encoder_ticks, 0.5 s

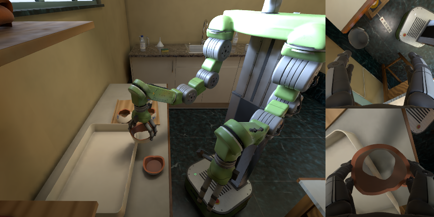R joints -7 15 45 59 104 165 -14, 572 -143 124, 1 -1 -100, -57 82 -1, 108, tips 19 -64 147, 18 60 147, -18 62 147, -18 -65 148. L joints 11 -23 89 52 107 163 115, 463 270 146, 0 -1 -100, -94 -33 0, 126, tips 18 74 147, 18 -74 147, -18 -74 147, -18 74 147. Torso joints 691. Base. Camera 773 452 701, -39 -73 -57, -88 48 -1
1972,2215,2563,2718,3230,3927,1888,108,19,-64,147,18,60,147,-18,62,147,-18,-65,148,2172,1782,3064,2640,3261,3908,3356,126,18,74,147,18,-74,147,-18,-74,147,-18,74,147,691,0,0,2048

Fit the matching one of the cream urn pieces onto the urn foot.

1817,2415,2223,2825,3338,3816,2308,93,18,-34,149,19,14,145,-17,16,146,-17,-28,151,2172,1781,3065,2640,3261,3908,3355,126,18,74,147,18,-74,147,-18,-74,147,-18,74,147,691,0,0,2048
